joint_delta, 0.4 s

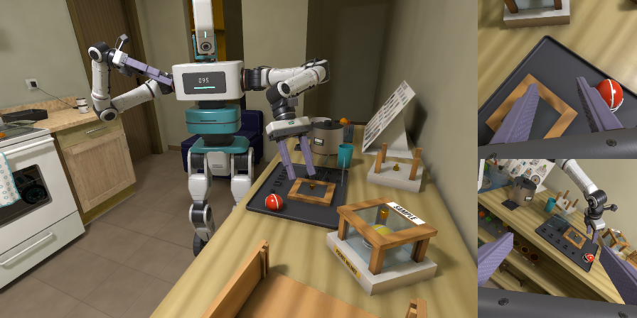R joints 62 45 -17 114 -59 83 -40, 372 -87 371, 0 92 -40, 94 14 33, 128. L joints 103 57 -109 91 -115 69 71, 616 418 104, 48 28 -83, 50 -87 -1, 57. Torso joints 375. Base. Camera 1303 362 446, -90 -17 -39, -16 98 -6

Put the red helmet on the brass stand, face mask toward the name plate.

R500500500501500499500500 L457385507434495468516500 B500500500
